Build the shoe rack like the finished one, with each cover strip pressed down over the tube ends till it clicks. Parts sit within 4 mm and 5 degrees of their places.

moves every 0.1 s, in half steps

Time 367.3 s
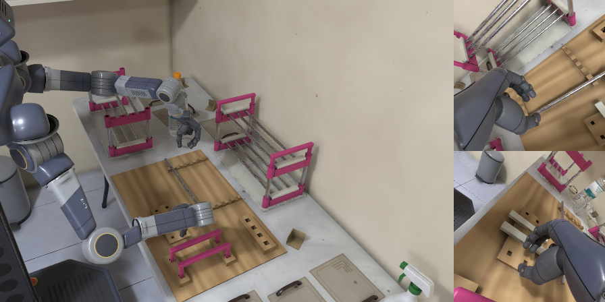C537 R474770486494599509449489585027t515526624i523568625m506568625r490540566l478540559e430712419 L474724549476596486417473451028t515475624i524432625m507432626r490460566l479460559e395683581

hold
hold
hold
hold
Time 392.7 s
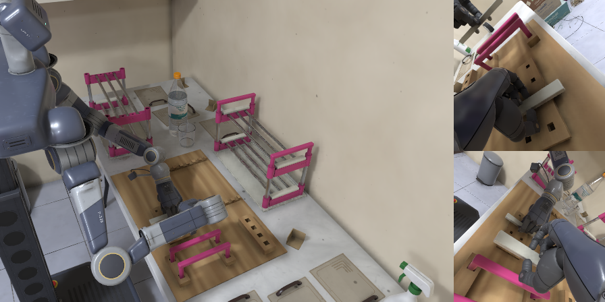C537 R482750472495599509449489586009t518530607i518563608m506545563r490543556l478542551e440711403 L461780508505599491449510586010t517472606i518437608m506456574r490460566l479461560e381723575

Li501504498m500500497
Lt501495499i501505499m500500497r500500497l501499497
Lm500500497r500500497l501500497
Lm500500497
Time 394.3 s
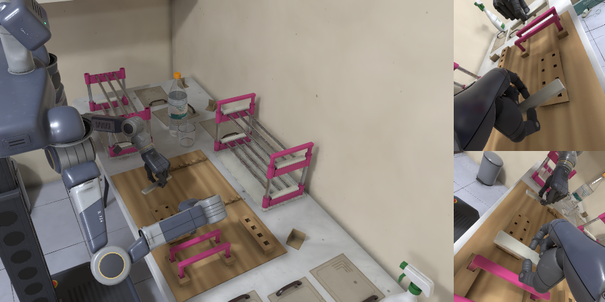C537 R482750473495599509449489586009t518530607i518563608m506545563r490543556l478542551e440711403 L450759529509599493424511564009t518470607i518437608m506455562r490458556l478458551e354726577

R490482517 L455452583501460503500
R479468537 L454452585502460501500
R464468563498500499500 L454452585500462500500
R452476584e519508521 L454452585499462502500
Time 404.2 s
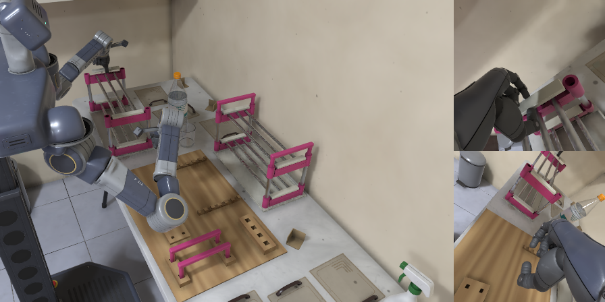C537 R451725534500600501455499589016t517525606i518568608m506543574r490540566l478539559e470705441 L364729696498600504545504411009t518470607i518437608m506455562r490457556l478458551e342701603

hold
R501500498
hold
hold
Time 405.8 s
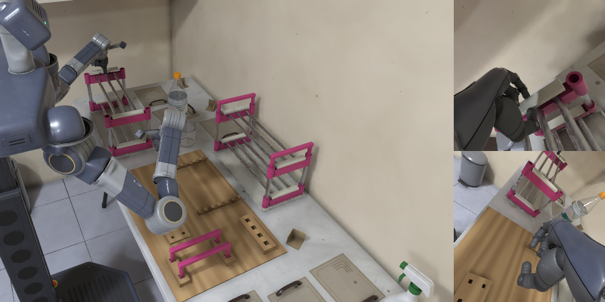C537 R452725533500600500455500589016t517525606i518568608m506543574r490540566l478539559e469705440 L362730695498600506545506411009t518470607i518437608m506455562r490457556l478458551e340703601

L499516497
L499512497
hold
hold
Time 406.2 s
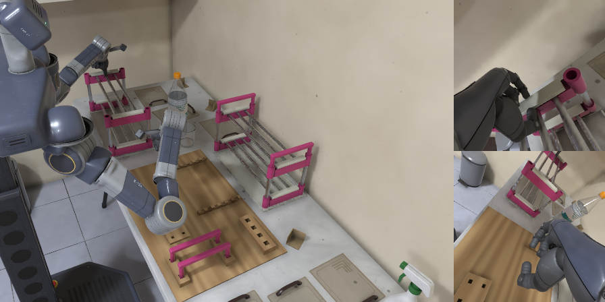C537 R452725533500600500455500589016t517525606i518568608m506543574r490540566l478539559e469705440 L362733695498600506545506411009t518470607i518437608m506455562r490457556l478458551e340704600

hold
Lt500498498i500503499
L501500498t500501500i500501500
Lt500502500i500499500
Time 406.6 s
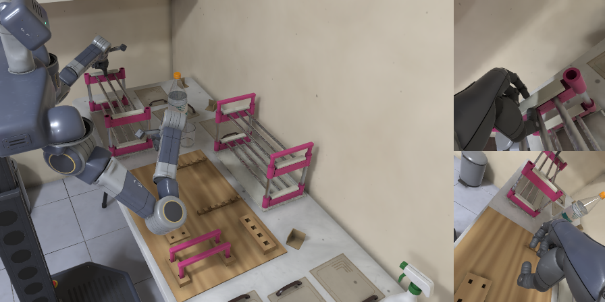C537 R452725533500600500455500589016t517525606i518568608m506543574r490540566l478539559e469705440 L362733695498600506545506411010t518470606i518437608m506455562r490457556l478458551e340704600

L499498497t500503500i500497500
L499496497t500504501i500496500
L499494497t500504500i500496500
L499486497t499502500i499497500m500501505r500501502l500501501
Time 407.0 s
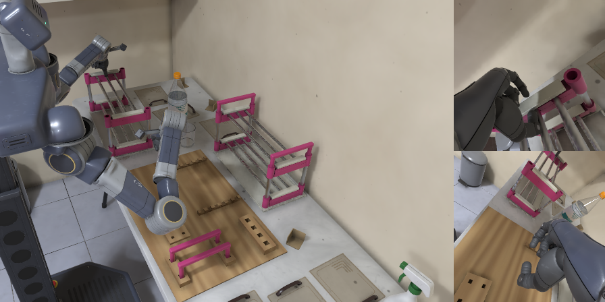C537 R452725533500600500455500589016t517525606i518568608m506543574r490540566l478539559e469705440 L362733695498600506545506411016t518475607i518432608m506455562r490457556l478458551e340704600

L498480499m500502507r500502506l500502505
L493482512495500498500m500501509r500502504l500501504
L488490523491500496500m500500506r500503504l500500505
L491498520493500497500m500499505r500501505l501501504
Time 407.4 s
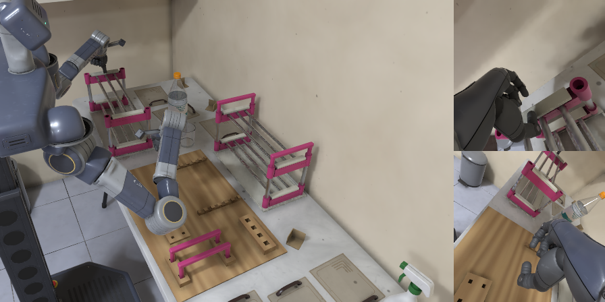C537 R452725533500600500455500589016t517525606i518568608m506543574r490540566l478539559e469705440 L361730698500600502545502411016t517475607i517431608m506457571r490459561l478460555e341700603

L494506508496500498500l501501504
L497508501498500499500
L499514497r500500502
L501530492
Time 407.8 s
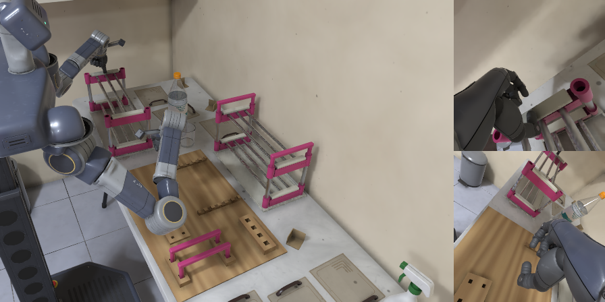C537 R452725532500600501455500589016t517525606i518568608m506543574r490540566l478539559e469705440 L361732700501600501545500411016t516474605i517431608m506456574r490460566l479461559e342698604

L503546488t501500501
L502546490
L498542495t502503505
Lt502505507
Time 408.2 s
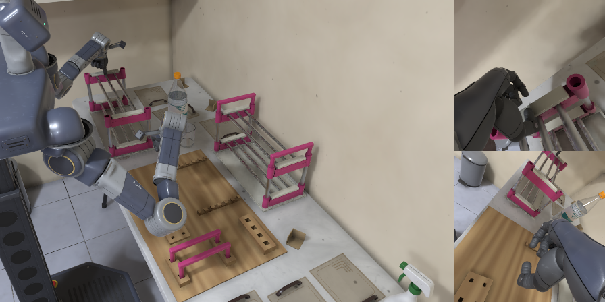C537 R452725532500600501455499589016t517525606i518568608m506543574r490540566l478539559e469705440 L362733698501600502545501410012t516470601i517431608m506456574r490460566l479461559e343700604

Lt502507508
Lt503508509
Rt500498503i499504506m500500505 L495540496t503509509
R498498504498500499500t500488513i500516514m499504522 Lt504510509
Rt502475517i501529516m499527543 Lt504510509
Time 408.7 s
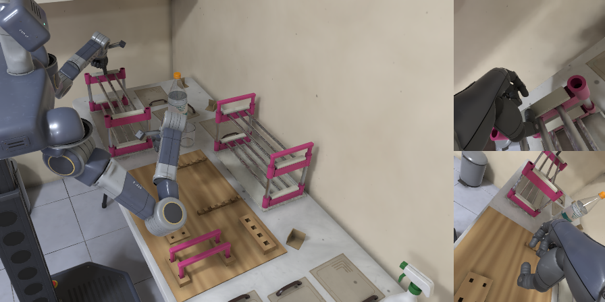C537 R453725532500600501455500589021t517522611i517574616m506543581r490540566l478539559e470705440 L362732699501600501544501410014t516472603i517431608m506456574r490460566l479461559e343699604

R498500505t501467512i506530509m500552544 Lt504510509
Rt498475505i505517503m501556528 Lt504510509
Rt497487500i505509499m501537508
Rt497495499m501518500
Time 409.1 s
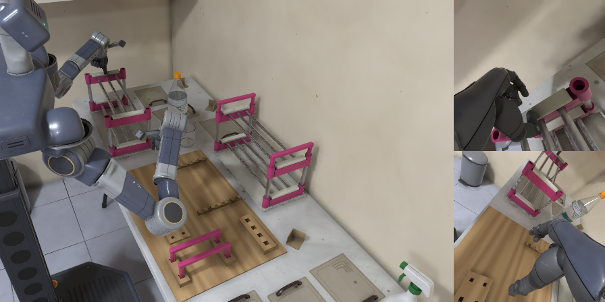C537 R453725532500600500455500589096t516490624i522603625m506600626r490540566l478539559e470705441 L362732699501600501544501410016t517475605i517431608m506456574r490460566l479461559e343699604

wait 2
Rt500499500
hold
Lt503507507
hold
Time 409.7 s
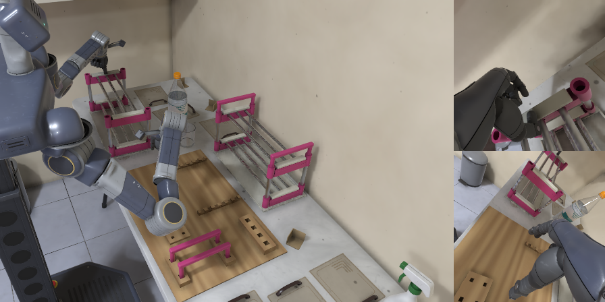C537 R452725532500600500455500589096t515488623i523604625m506607625r490540566l478539559e470705441 L362732699501600501544500410017t517475605i517431608m506456574r490460566l479461559e343699604

R503502499t500512502i500492501m500492500 L495534498t503507506
R513508480i500488501m500488500 L492508503e494496499
R522516460500498500500t500513501m500488500 L494482504e491488505
R530520443t500510499m500488500 L502458496501502503500t502505504
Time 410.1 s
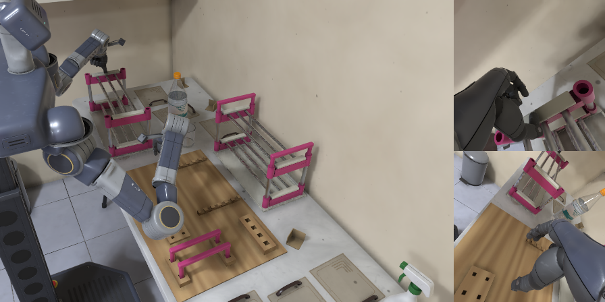C537 R456727528500600500454500589079t515500625i523592627m506596625r490540566l478539559e467707435 L361731700501600499545499411021t519479610i517431608m506456574r490460566l479461559e342697605

R538522429t500509500i500494499m500488500e468512438 L521446483504510502500t500501501
R542524420500498500500t500511500i500491500m500488500e466508439 L545450463504518502500t498495497
R542526420t500513500i500490500m500488500e461508444 L566464448500526500500t497494496
R542526425500498500500i500490500m500488500e463508451 L580474442500534500500t498495496
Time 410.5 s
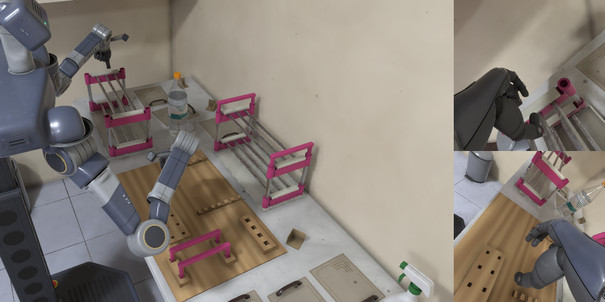C537 R463732514500600501454500589059t515510625i523585626m506583625r490540566l478539559e459710422 L368722695500600501536501407020t518479609i517431608m506456574r490460566l479461559e341698604

R542526425t500509500i500490500m500490500e463506455 L587480438500538500500
R543528423498498499500t500502500i500490500m500495500e466504459 L586480433498538499500
R541528422t500502500i500494500m500497500e470500465 L585476431498538499500
R543526423500498500500t500500499i500498500m500499500 L584476428500538500500
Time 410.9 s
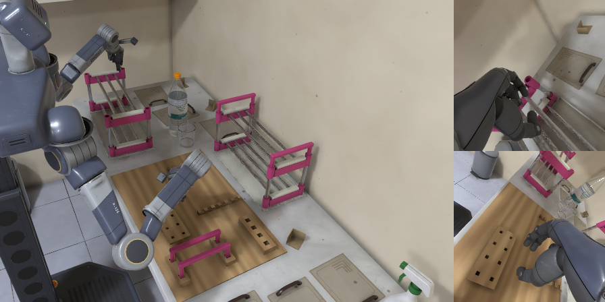C537 R474739496501600500452500588038t515520625i523572626m506572625r490540566l478539559e451711412 L389716679500600500505500400017t517475606i517431608m506456574r490460566l479461559e343702602

R543526423500498500500t500507499i500496499m500496499r500500499 L582476427500538500500
R543526423t500501500i500498500m500499500r499500500 L578476427498538499500e513504499
R542526425500498500500t500507499i500495499m500496499r500500499 L576478427498538499500e513500501
R542526425t499499500i500501500m500502500r500500501 L573478425500538500500e516500503
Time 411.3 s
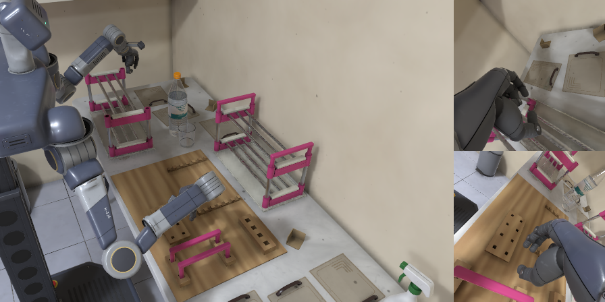C537 R483744479500600501451499587031t515523624i523569625m506569625r490540566l478539559e445710407 L407711664500600500477500403017t517475606i517431608m506456574r490460566l479461559e346703602

R543526423498498499500 L572478422500540500500e520500504
R542526425498498499500 L570476421498538499500e524498506
R539526427 L565476422498538499500e525496507
R536528433500498500500 L563478421498538499500e525494507
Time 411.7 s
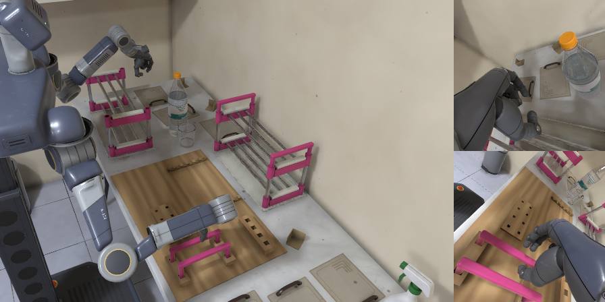C537 R491749465500600501450499587033t515523624i523570625m506571625r490540567l478539559e444708403 L420707649500600500453500412017t517475606i517431608m506456574r490460566l479461559e351703603

R531530444r500500499 L562478418501538498500
R521532463498498499500 L559482417500538500500
R510528478 L557492416498538499500
R502514490 L554502417498540499500e527502499
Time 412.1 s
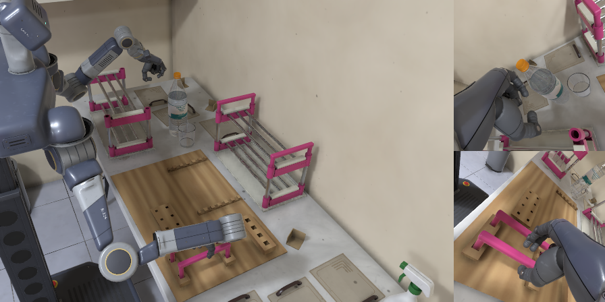C537 R498757454500600500449500586033t515523624i523571625m506571625r490540566l478539559e445707403 L436703629500600500427500432017t517475606i517431608m506456574r490460566l479461559e357703603

L551512415500540500500e524506495
L548516412500538500500e526510492
L547518409498538499500e528510491
L546516411498538499500
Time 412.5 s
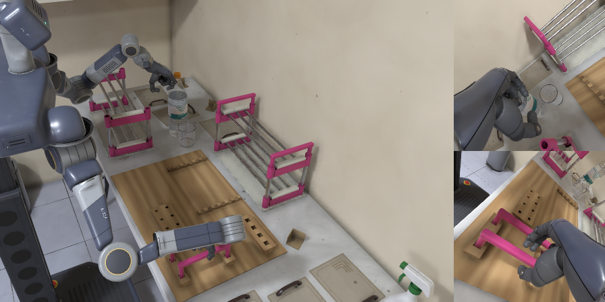C537 R498757454500600500449500586033t515523624i523571625m506571625r490540566l478539559e445707403 L447706609500600500410500456017t517475606i517431608m506456574r490460566l479461559e363704602

L542516409500538500500
L540516409501538498500
L537516407499538497500
L535516406498538499500e532502492
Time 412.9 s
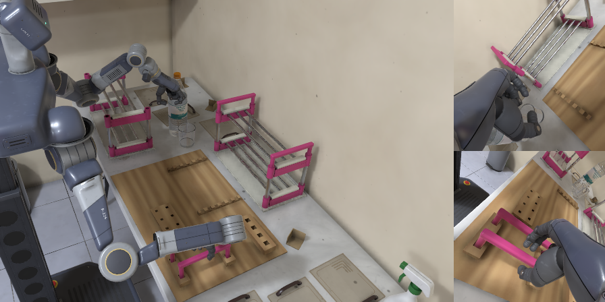C537 R498757454500600500449500586033t515523624i523571625m506571625r490540566l478539559e445707403 L456710589500600500401500484017t517475606i517431608m506456574r490460566l479461559e370706599

L534516403500538500500
L530516402500538500500
L527516400498538499500
L524516401498538499500
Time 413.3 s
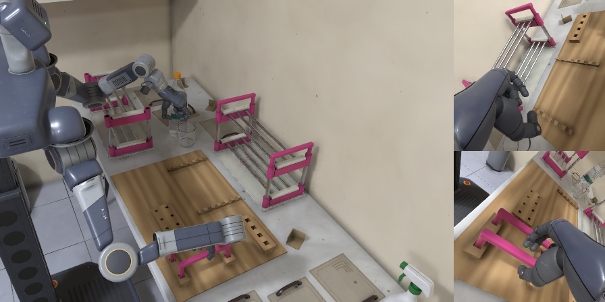C537 R498757454500600500449500586033t515523624i523571625m506571625r490540566l478539559e445707403 L464714568500600500401500513017t517475606i517431608m506456574r490460566l479461559e379706597

L522516400500538500500e543494486
L521516398500538500500e546492485
L519516397498538499500e546494479
L516516395498538499500
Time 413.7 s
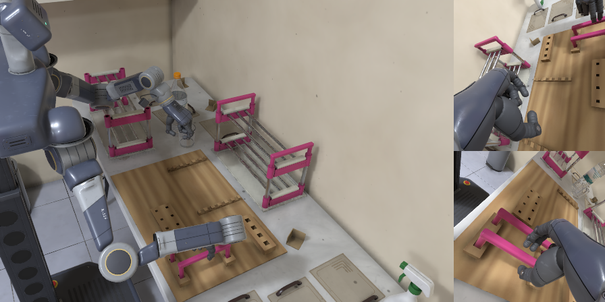C537 R498757454500600500449500586033t515523624i523571625m506571625r490540566l478539559e445707403 L469718545499600500409499541017t517475606i517431608m506456574r490460566l479461559e389705593

L514514395499538497500
L510516393501538498500
L508516392500538500500
L506516391498538499500
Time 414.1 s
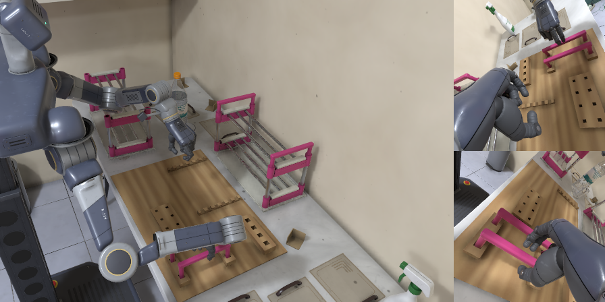C537 R498757454500600500449500586033t515523624i523571625m506571625r490540566l478539559e445707403 L472721525500600501422499563017t517475606i517431608m506456574r490460566l479461559e401703585

L504514392498536499500e552486457
L500516395498536499500e551484455
L499520408498532499500
L499528434499522497500
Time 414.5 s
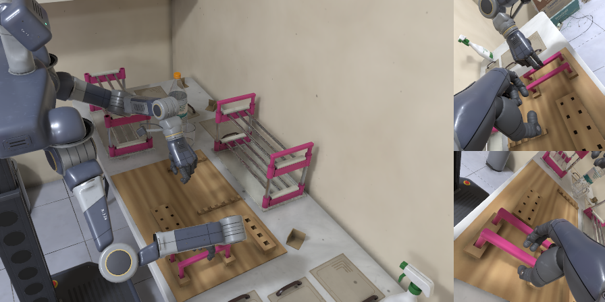C537 R498757454500600500449500586033t515523624i523571625m506571625r490540566l478539559e445707403 L473726499499600501445499583017t517475606i517431608m506456574r490460566l479461559e411701575

L496526463499512497500
L495514487
hold
L497498501500500500500
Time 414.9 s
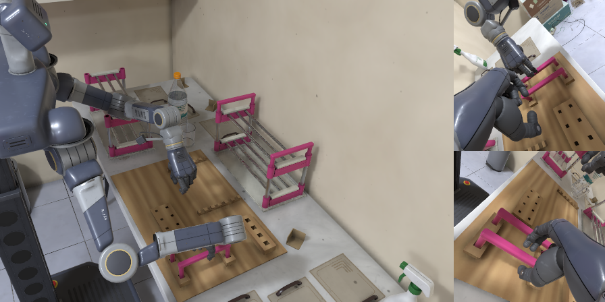C537 R498757454500600500449500586033t515523624i523571625m506571625r490540566l478539559e445707403 L473729494500600500449500586017t517475606i517431608m506456574r490460566l479461559e412702572

hold
hold
hold
hold
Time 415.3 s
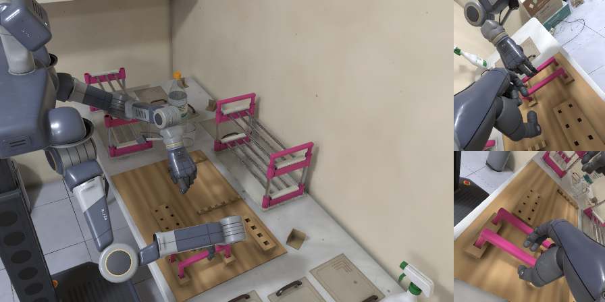C537 R498757454500600500449500586033t515523624i523571625m506571625r490540566l478539559e445707403 L473729494500600501449500586017t517475606i517431608m506456574r490460566l479461559e412702572

R496498505 L496500505
L495500507
R497498503
hold
R497498501
hold
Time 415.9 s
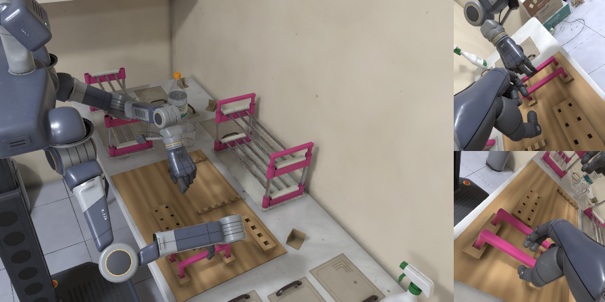C537 R498757454500600500449500586033t515523624i523571625m506571625r490540566l478539559e445708403 L473729495500600500449500586017t517475606i517431608m506456574r490460566l479461559e412702572

R497492503496500498500
R494484508492500494500
R495490511488500493500
R496506509486500492500e505492498
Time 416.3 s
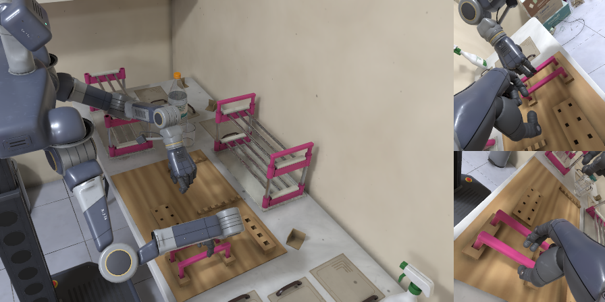C537 R497756455503600496449505586033t515523624i523571625m506571625r490540566l478539559e445707403 L473729495500600501449500586017t517475606i517431608m506456574r490460566l479461559e412702572

R497510507490500493500
hold
hold
hold
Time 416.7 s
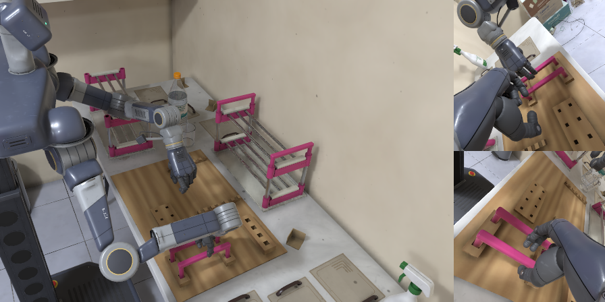C537 R497757456506599490449512585033t515523624i523571625m506571625r490540566l478539559e445706402 L473729495500600501449500586017t517475606i517431608m506456574r490460566l479461559e412702572

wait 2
Lt501503505i500496507m499500506
Lt501513514i501484515m499494525
Lt500526517i504471516m499475543
Lt499532511i504472509m502443543
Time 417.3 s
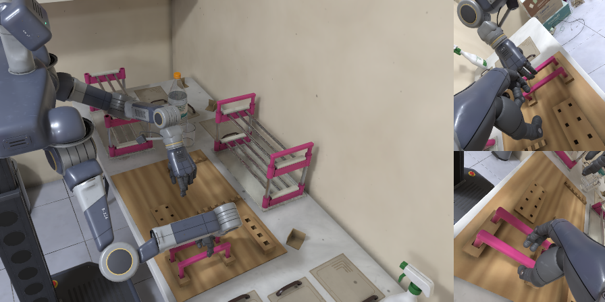C537 R497757456506599490449511585033t515523624i523571625m506571625r490540566l478539559e445706402 L473729495500600501449500586041t518488620i520410623m504454598r490460566l479461559e412702572

Lt499525503i503485501m503443527
Lt498513499i503494499m501461508
Lm500485499
hold
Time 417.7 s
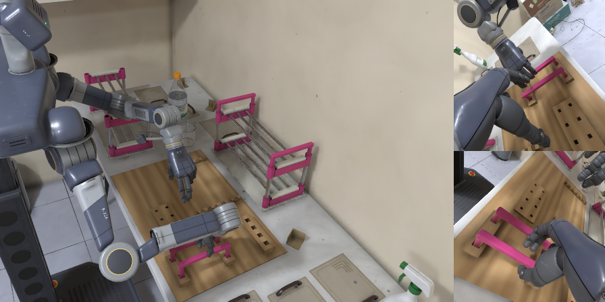C537 R497757456506599490449511585033t515523624i523571625m506571625r490540566l478539559e445706402 L473729495500600501449500586096t516512623i524394624m507396626r490460566l479461559e412702572

hold
R496516498t500504500i500495500m500496500 Lt500496501i500508501m499505500
R496530498499500502500 Lt500489501i500515501m499513500
R497528501i500495500m500496500 Lt499488501i500514500m500513500
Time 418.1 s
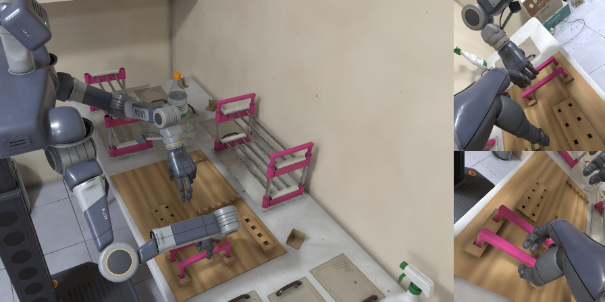C537 R497761455506599490449511585028t515525624i523567625m506568625r490540566l478539559e445707403 L473729495500600501449500586092t516508624i524403626m506400625r490460566l479461559e412702572

R497520501t500503500i500495500m500496500 Lt499487500i500512500m500513500
R497510501t500503500i500495500m500496500 Lt500488500i500512500m500512500
Ri500495500m500496500 Lt500488500i500513500m500512500
Rt500503500i500495500m500496500 Lt500487500i500512500m500512500
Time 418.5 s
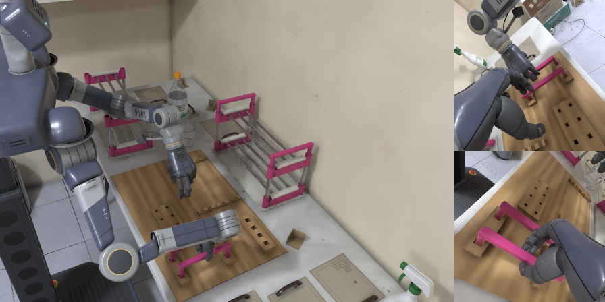C537 R497763456505599490449511585019t515528624i523561625m506564625r490540566l478539559e445708404 L473729495500600501449500586059t515492624i524419625m506416625r490460566l479461559e412702572

Rt500503500i500495500m500496500 Lt500489500i500510500m500512500
Rt500499501i500498500m500496501 Lt500490500i500505500m500506500
Rt500499500i500500499m500496500 Lt500498500i500503500m500505500
Rm500495500 Lt500497500m500503500
